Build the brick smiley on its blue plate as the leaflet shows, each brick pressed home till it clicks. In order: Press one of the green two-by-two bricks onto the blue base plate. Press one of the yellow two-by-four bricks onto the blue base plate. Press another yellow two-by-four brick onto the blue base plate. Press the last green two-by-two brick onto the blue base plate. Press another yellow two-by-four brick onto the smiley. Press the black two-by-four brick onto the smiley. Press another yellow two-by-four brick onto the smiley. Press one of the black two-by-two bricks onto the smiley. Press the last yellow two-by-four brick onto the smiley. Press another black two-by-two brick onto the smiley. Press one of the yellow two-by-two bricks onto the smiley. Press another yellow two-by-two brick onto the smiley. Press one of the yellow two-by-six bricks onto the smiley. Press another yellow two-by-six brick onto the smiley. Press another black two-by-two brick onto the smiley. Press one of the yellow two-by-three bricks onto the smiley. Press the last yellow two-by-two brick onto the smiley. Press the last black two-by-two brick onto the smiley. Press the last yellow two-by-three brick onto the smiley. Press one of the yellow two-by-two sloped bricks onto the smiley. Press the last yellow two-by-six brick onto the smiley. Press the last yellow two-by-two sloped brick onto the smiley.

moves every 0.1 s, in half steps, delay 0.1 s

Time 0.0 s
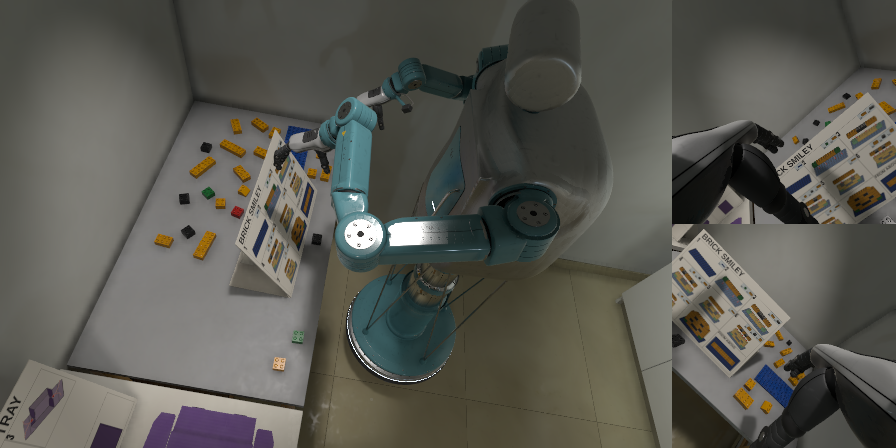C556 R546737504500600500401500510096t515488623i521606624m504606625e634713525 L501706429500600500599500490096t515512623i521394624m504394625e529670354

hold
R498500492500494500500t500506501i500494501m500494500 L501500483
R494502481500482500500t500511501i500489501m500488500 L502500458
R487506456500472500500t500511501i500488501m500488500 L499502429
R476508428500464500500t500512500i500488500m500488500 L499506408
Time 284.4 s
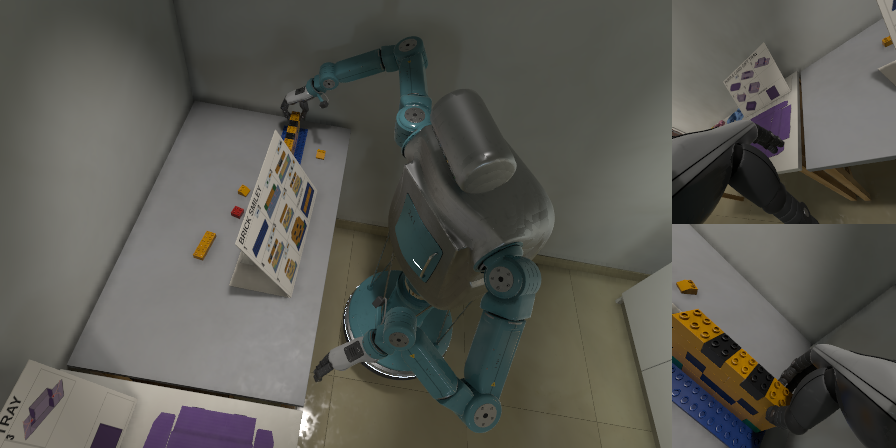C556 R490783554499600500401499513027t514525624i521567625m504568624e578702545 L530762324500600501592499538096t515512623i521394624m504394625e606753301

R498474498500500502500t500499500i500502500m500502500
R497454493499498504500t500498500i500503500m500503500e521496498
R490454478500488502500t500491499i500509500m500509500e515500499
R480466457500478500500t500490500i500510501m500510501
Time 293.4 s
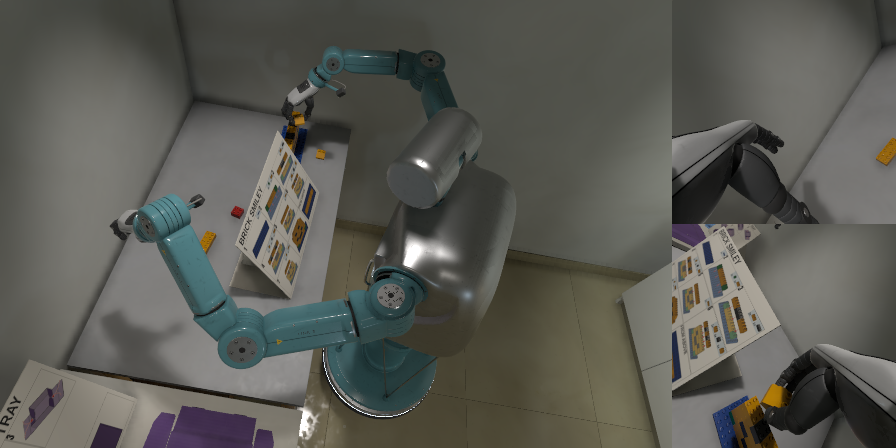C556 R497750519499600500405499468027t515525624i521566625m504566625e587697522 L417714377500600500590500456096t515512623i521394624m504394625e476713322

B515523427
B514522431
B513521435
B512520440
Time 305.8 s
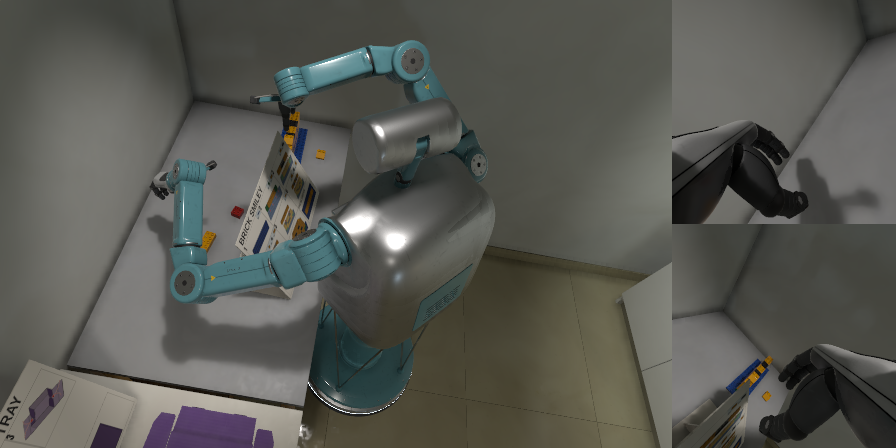C556 R488713478500600500503500600053t515513625i521580625m504580625e557657473 L408768442500600500590500456052t515487624i521420625m504420625e442740362

L508504497502522501500
L519516494502530501500
L525528490500536500500
L526534488500538500500
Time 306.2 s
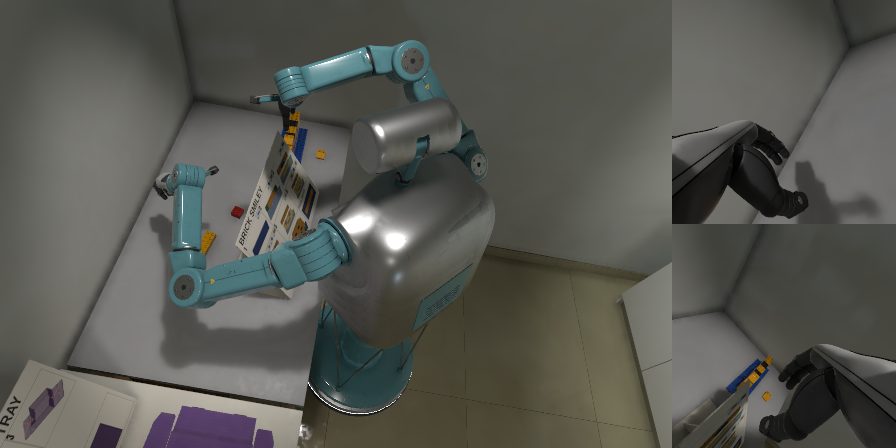C556 R488713478500600500503500600053t515513625i521580625m504580625e557657473 L410769441500600501583501445052t515487624i521420625m504420625e442740357

L524532487500538500500
L521528488500538500500
L518526491501538498500
L515522492501538498500
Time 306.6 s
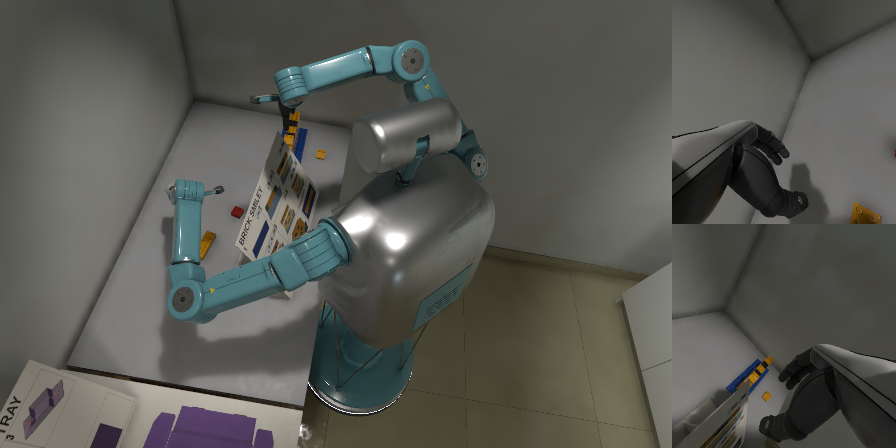C556 R488713478500600500503500600053t515513625i521580625m504580625e557657473 L415776439499600500565501424052t515487624i521420625m504420625e444739349

L513520491500538500500
L513518493500538500500
L512518495500540500500
L509516496500540500500
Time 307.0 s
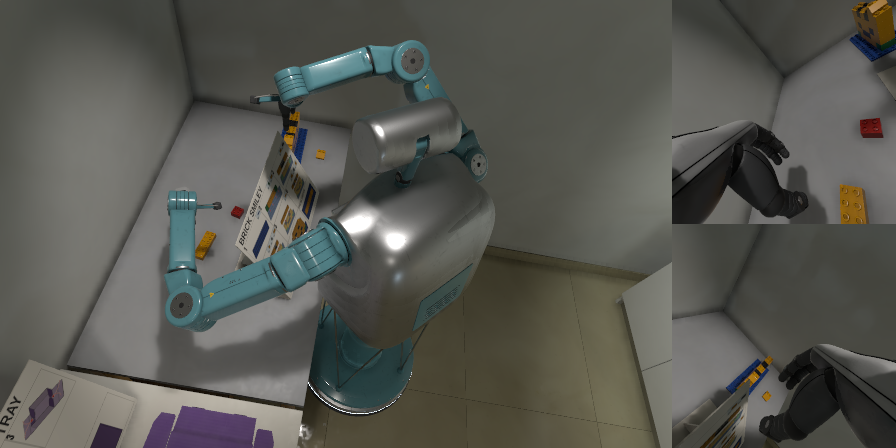C556 R488713478500600500503500600053t515513625i521580625m504580625e557657473 L418780437500600500541501409052t515487624i521420625m504420625e444737344

L509514496500538500500
L507512495500538500500
L507512495498538499500
L506510496498538499500
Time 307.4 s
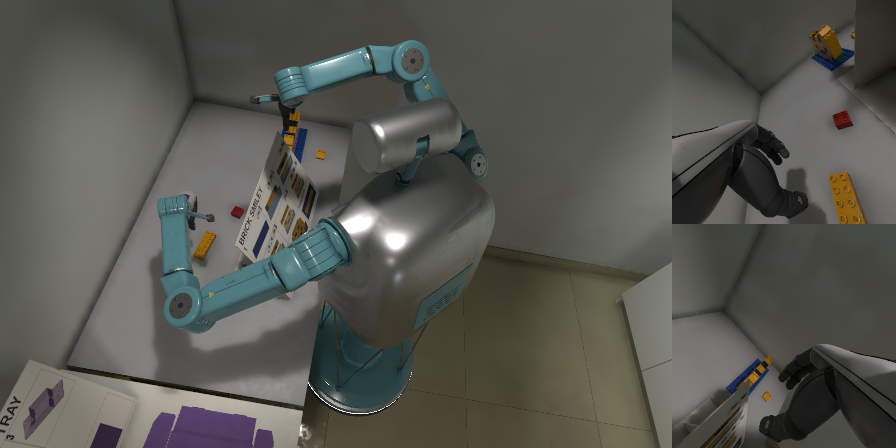C556 R488713478500600500503500600053t515513625i521580625m504580625e557657473 L420783436500600500513501401052t515487624i521420625m504420625e444736344

L506510496500538500500
L504508496500538500500
L505508494500540500500
L506508496500540500500
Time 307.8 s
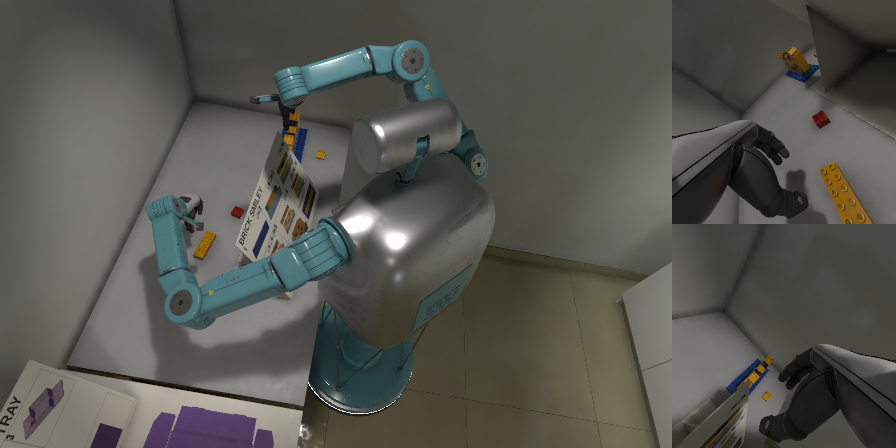C556 R488713478500600500503500600053t515513625i521580625m504580625e557657473 L421785435500600500486500401052t515487624i521420625m504420625e443737346

L504508496500538500500
L504508496498538499500
L504506497498538499500
L504504497500538500500
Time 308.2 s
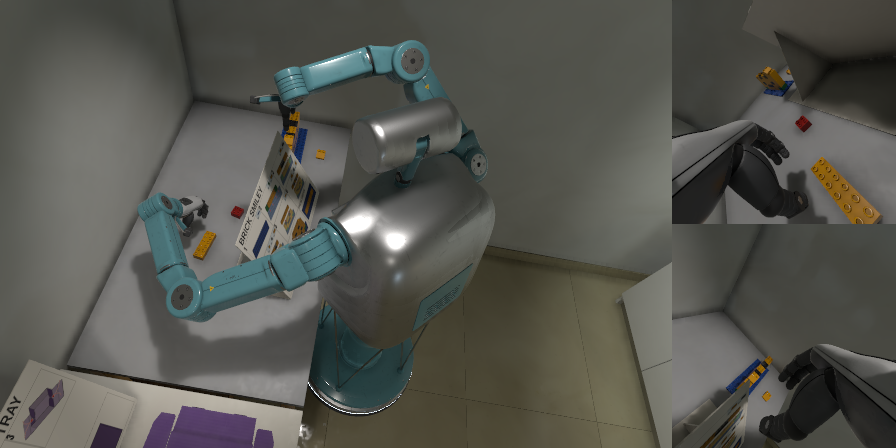C556 R488713478500600500503500600053t515513625i521580625m504580625e557657473 L422787434500600500458500409052t515487624i521420625m504420625e443739351

L502504496500538500500
L503504495500538500500
L502504496500538500500
L502504496499538502500
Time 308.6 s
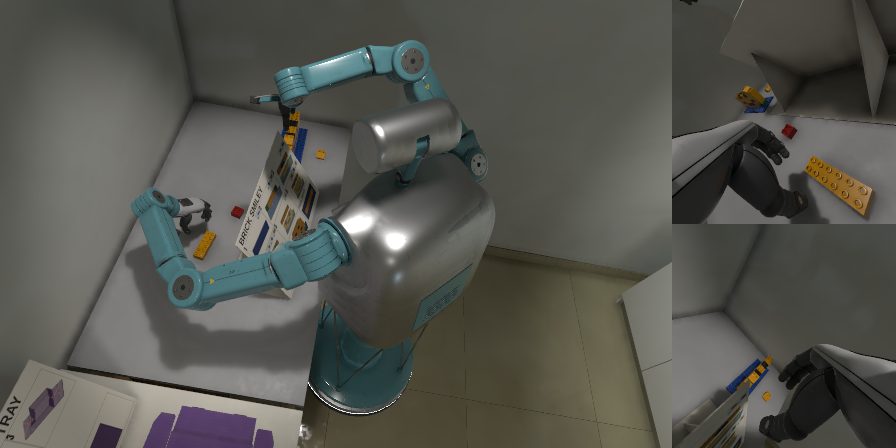C556 R488713478500600500503500600053t515513625i521580625m504580625e557657473 L423788433500600500435501424052t515487624i521420625m504420625e442739358

L502504496497538501500
L503504495498538499500
L503502495500538500500
L503502495500540500500
